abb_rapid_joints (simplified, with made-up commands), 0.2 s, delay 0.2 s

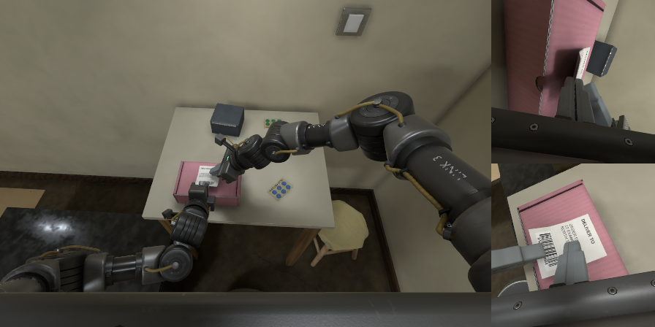R joints 72 3 -121 71 -12 -1 81, 546 105 107, 16 66 -74, 97 -24 0, 0. L joints 21 23 -85 100 65 -49 112, 496 129 99, 86 -5 -51, 51 -3 86, 0. Torso joints 905. Base. Head 0 56. Camera 121 0 788, 56 0 -83, 0 -100 0
T_ROB_R: MoveAbsJ [71.7,3.4,-120.8,70.9,-12.2,-1.5,80.8], v10, fine, tool0;
T_ROB_R: g_MoveTo 0.0;
T_ROB_L: MoveAbsJ [20.6,23.4,-85.1,100.2,65.3,-49.1,112.0], v10, fine, tool0;
T_ROB_L: g_MoveTo 0.2;
Set_torso [904.7];
Set_base [0.0,0.0,0.0];
Set_head [0.0,56.2];

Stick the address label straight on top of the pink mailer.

T_ROB_R: MoveAbsJ [67.9,-0.5,-120.7,63.5,-11.7,0.2,79.3], v150, fine, tool0;
T_ROB_R: g_MoveTo 0.5;
T_ROB_L: MoveAbsJ [20.2,23.4,-85.0,99.1,64.2,-48.3,113.5], v30, fine, tool0;
T_ROB_L: g_MoveTo 0.0;
Set_base [-0.1,0.0,0.0];
Set_head [0.0,56.1];
